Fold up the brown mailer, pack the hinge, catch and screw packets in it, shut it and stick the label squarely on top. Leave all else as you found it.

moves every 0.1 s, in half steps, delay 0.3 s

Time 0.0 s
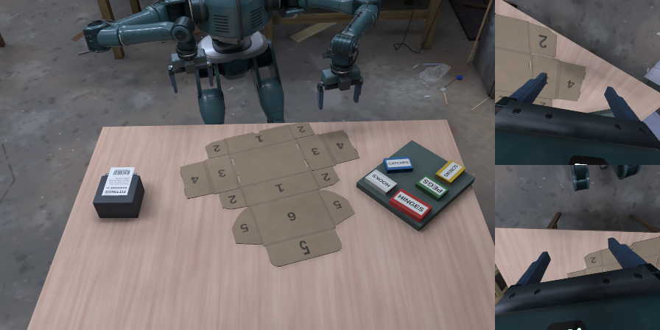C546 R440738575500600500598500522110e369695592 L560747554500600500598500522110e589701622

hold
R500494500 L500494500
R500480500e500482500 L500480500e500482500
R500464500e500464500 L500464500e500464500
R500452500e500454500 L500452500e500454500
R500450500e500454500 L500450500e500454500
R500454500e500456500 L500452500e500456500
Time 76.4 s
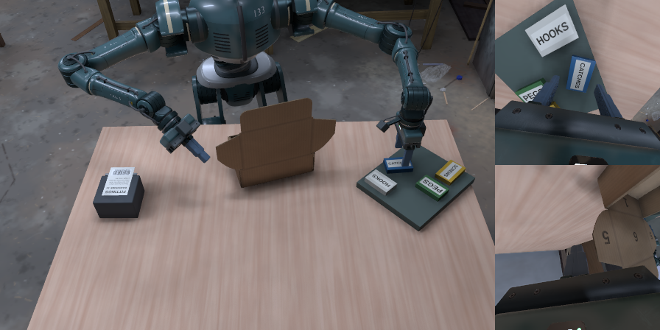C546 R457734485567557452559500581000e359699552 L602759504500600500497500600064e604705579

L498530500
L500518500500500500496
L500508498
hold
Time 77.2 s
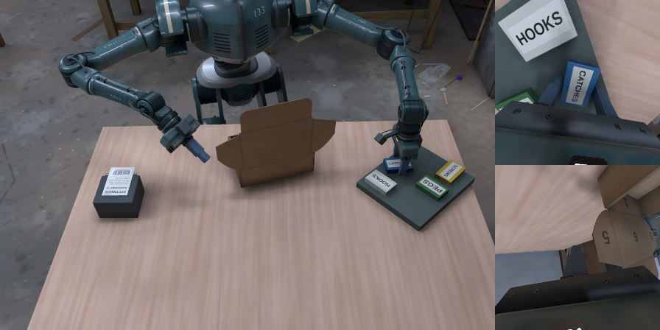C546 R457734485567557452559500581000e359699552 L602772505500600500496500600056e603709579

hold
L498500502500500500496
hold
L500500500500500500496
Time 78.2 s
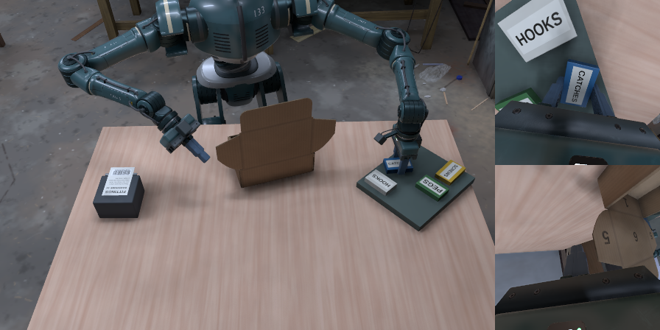C546 R457734485567557452559500581000e359699552 L602772505500600500496500600049e603709579

L440446555500532500500e522476541
L430460566500538500500e521476541
L427466569502540500500
L425474571502540500500
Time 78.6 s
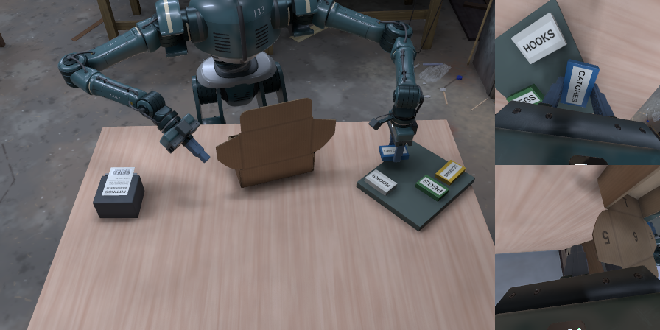C546 R457734485567557452559500581000e359699552 L597760510500600500501500600049e607706584

L423482570502540502500
L423492572502538502500
L421498570502538500500
L417500559502540500500
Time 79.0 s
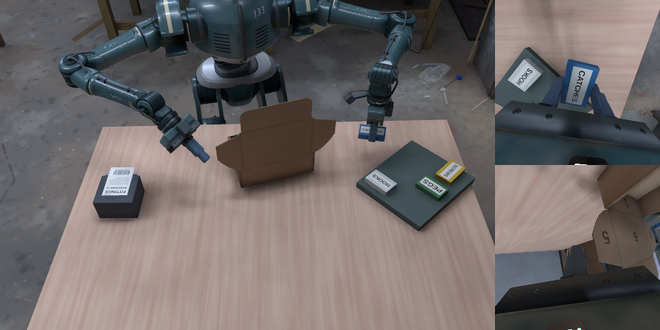C546 R457734485567557452559500581000e359699552 L579752526501600499533500594049e611702594

L416502543502540500500
L410502511500540500500
L406500479500538502500
L403500463502538502500e452514401
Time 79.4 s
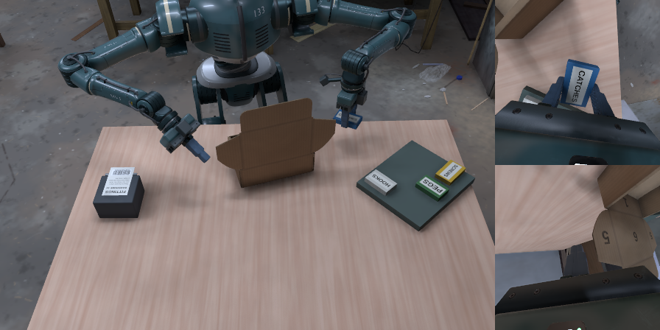C546 R457734485567557452559500581000e359699552 L564751538501600500556500583049e611702596

L404500459500540500500e444510401
L405500457498540500500e435508406
L405500457500538500500
L407502457500538500500
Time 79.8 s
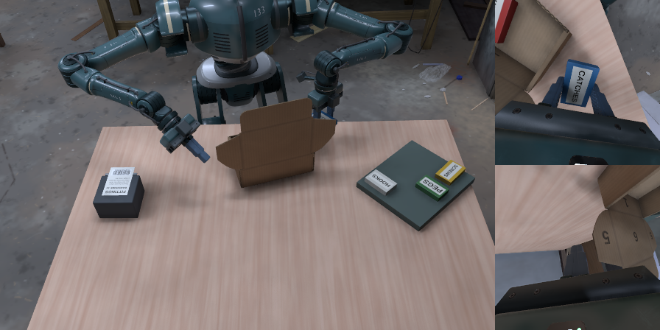C546 R457734485567557452559500581000e359699552 L544751536500600500578500563049e604705579

L412510462500536502500
L436540471500526502500
L461574482500514502500
L483596493
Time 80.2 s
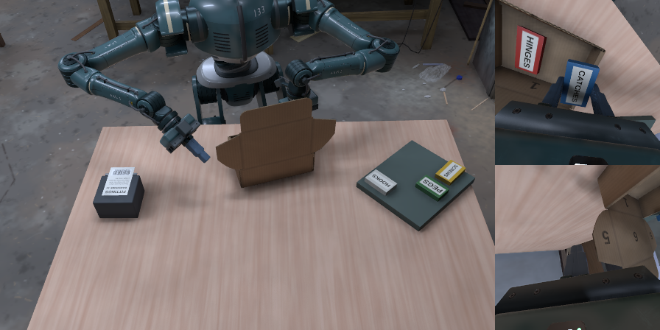C546 R457734485567557452559500581000e359699552 L523751527501600501593499538049e589707560

L494600499
L500572500498500500500e498526508
L500538500
L500516500
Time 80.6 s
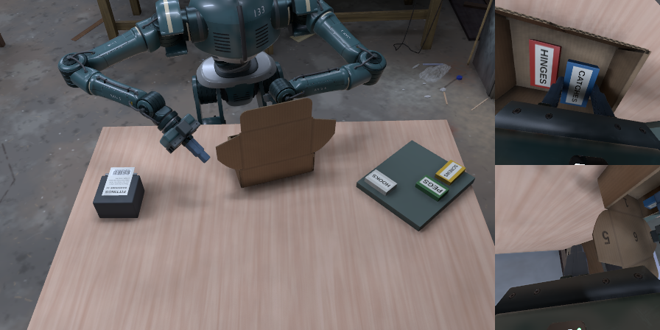C546 R457734485567557452559500581000e359699552 L513765522500600501597500525049e580714555

L500510500
hold
hold
hold
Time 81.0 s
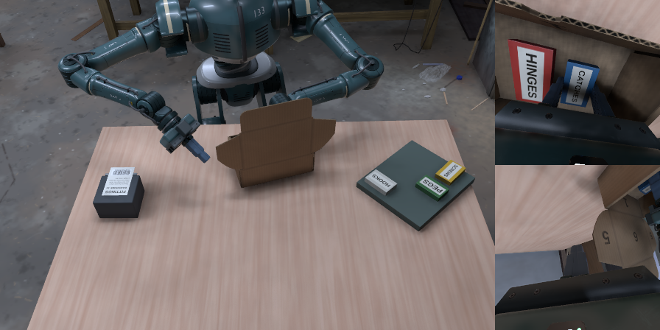C546 R457734485567557452559500581000e359699552 L513776522500600500597500525049e580718556

L500500500500500500511
hold
hold
hold
L500476500
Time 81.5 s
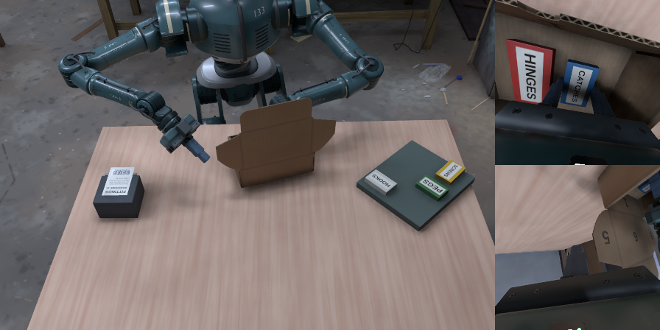C546 R457734485567557452559500581000e359699552 L513777522500600500597500525052e580719556

L502436500
L502406500
L500398500
L520416510500498498540
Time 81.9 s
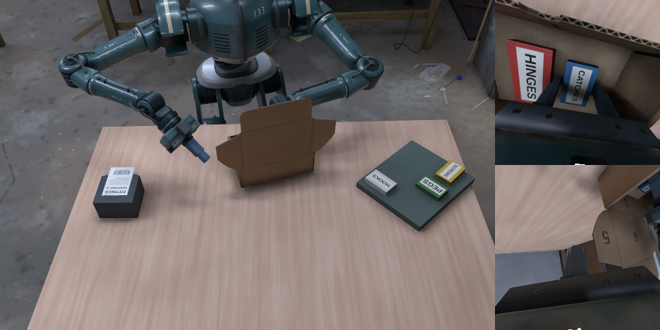C546 R457734485567557452559500581000e359699552 L513775522500600500597500525060e580718556

L558444528496494497540
L588470538494490497540e576476560
L601488538494490497533e579478575
L601500534494490497500
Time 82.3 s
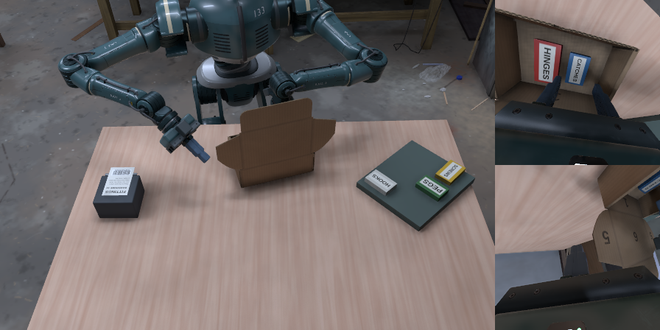C546 R457734485567557452559500581000e359699552 L515755523500600500597500526062e582709554

L601502534494488497500
L602502530494488497500
L603502524495490495500
L606504513495490495500
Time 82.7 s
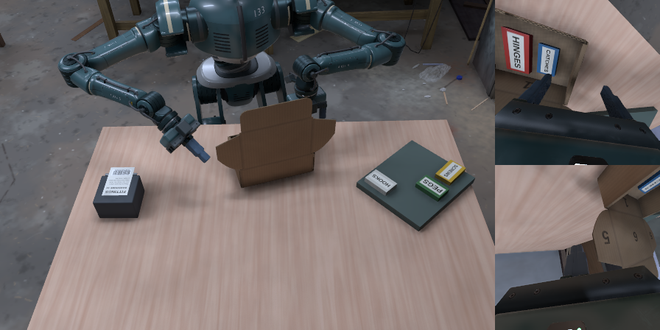C546 R457734485567557452559500581000e359699552 L535751531502600495594499533098e598705570

L605504494494488497500
L601506475494488497500
L596508460494488497500
L593508451493488496500
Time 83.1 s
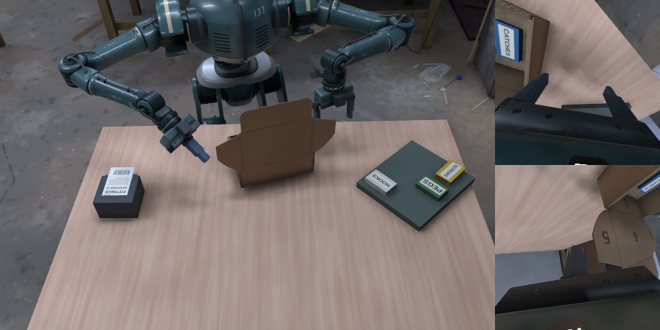C546 R457734485567557452559500581000e359699552 L558751536506599491591498540104e610702591

L594508447493488495500
L592508445495490495500
L590508444494490497500e498498489
L590510444493490496500e497498485
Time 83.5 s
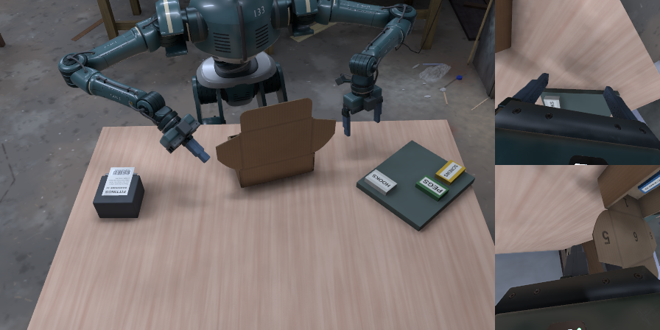C546 R457734485567557452559500581000e359699552 L582753527509599486587499550104e612701600

L590508444493488496500e494502476
L590508444493488496500e493502472
L590508444493490495500e490504466
L591508442493490495500
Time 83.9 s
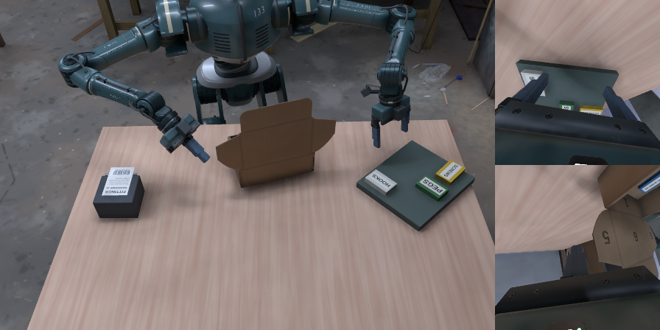C546 R457734485567557452559500581000e359699552 L599755517513598484583498555104e612701598

L591508442493490496500
L591508442493488496500
L593508443493488496500
L570506455494492497500
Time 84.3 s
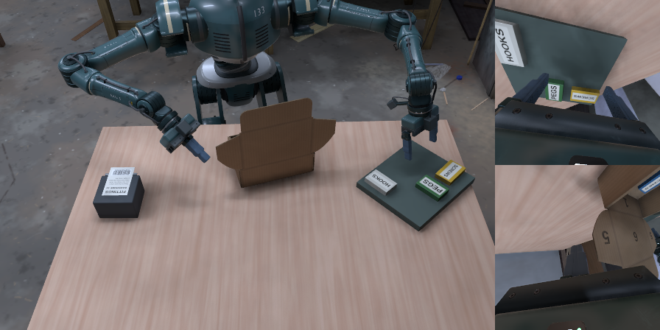C546 R457734485567557452559500581000e359699552 L622757504517597480578499563104e609702588

L531502476
L506498491
L498498498498500498500
hold
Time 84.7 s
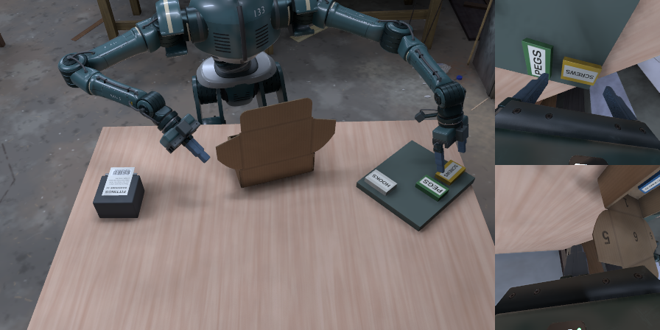C546 R457734485567557452559500581000e359699552 L638759495520596478573500568104e604703579

hold
L499526504500502500496
L501552506500504500500
L503556505500502500496
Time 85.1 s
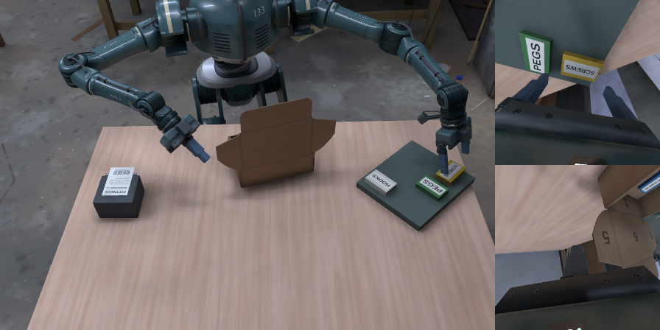C546 R457734485567557452559500581000e359699552 L639758494521595477573500568104e604703578

L500544502
L498530500500500500496
L500518500
L500508500500500500496
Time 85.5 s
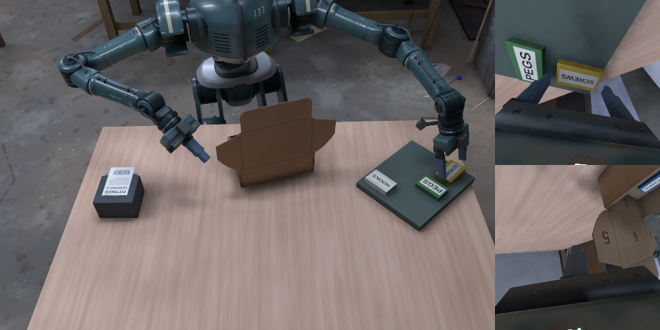C546 R457734485567557452559500581000e359699552 L639767495521595477574500567097e603707578

hold
L500500500500500500496
hold
L500500500500500500496
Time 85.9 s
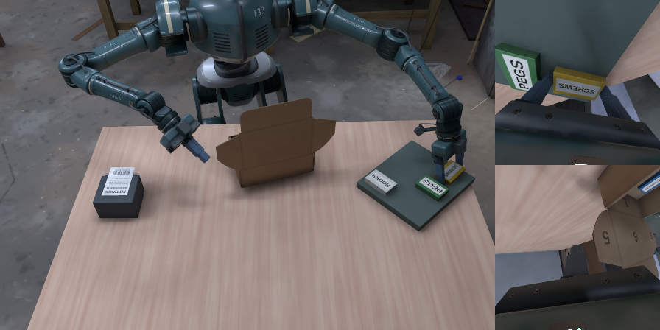C546 R457734485567557452559500581000e359699552 L639771495521595477574500567089e603709578

hold
L500500500500500500496
hold
L500500500500500500496
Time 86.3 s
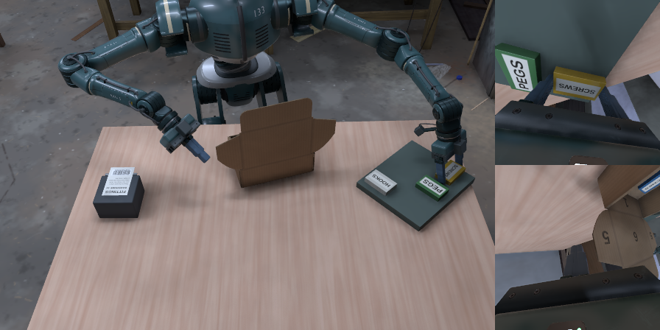C546 R457734485567557452559500581000e359699552 L639771495521595477574500567082e603709578

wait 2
L484458509
L465422522500502500500
L440428537500506500500e535464562
L419460549500508500500e532476567
L408480555502510502500e524486564
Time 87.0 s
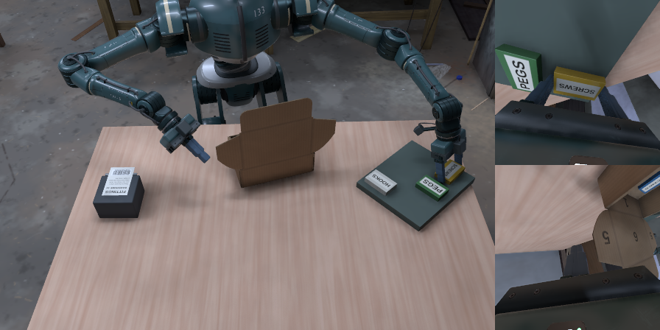C546 R457734484567557452559500581000e359699552 L638768496521595477574500567081e604708579

L406482555502510502500
L403484556502510500500
L403484556500510500500
L404484554500510502500
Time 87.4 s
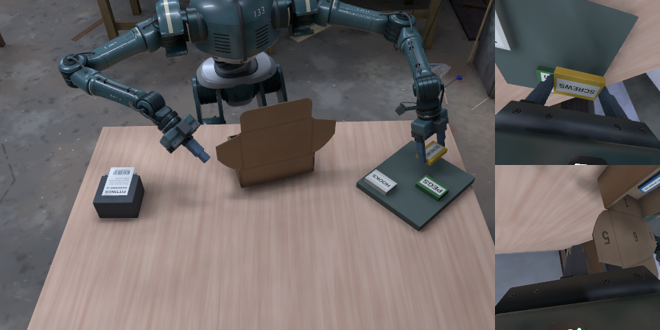C546 R457734485567557452559500581000e359699552 L620757506520595475579500562081e611702596

L403486556502510502500
L403486556502510500500
L404488554502508500500
L404492554500508500500
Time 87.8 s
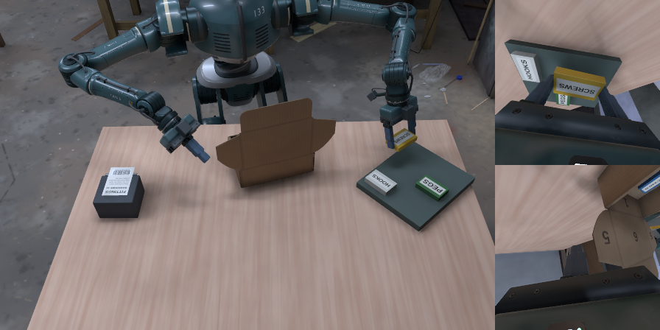C546 R457734485567557452559500581000e359699552 L599753518518595474583500556081e613700604

L404496554500510502500
L404498554502512502500
L401500550502510500500e496506467
L397502527500510500500
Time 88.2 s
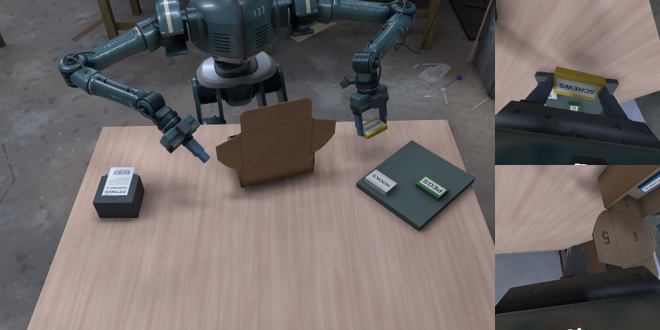C546 R457734485567557452559500581000e359699552 L581751528517595473586499551081e613700605

L394500500500510500500
L394500481502510500500
L396498469500510500500
L395498465500510502500
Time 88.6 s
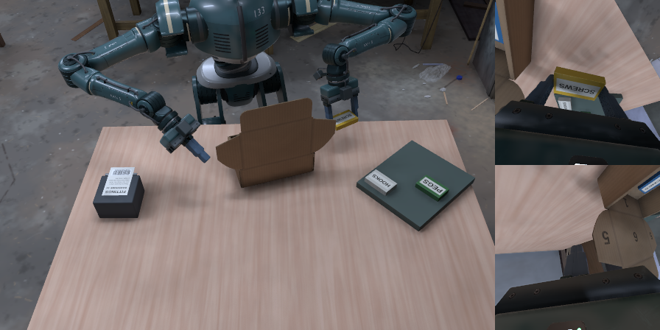C546 R457734485567557452559500581000e359699552 L560751537514595472590500544081e612702597

L395500465500510502500
L397500465500510500500e420508407
L397500465500510500500
L397498465500510500500e415488424
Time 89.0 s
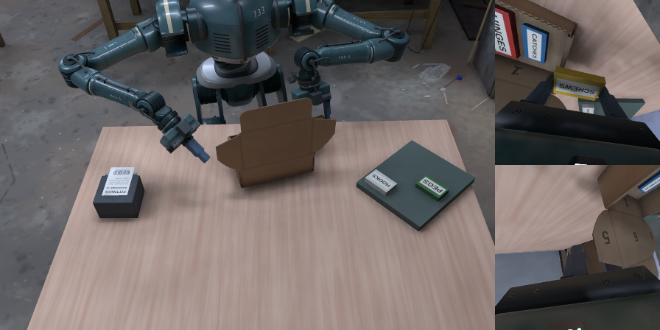C546 R457734485567557452559500581000e359699552 L537751531512595472593500538081e600708573

L396502467500510502500e414476432
L402516469498510502500
L416538473498510502500
L448568484
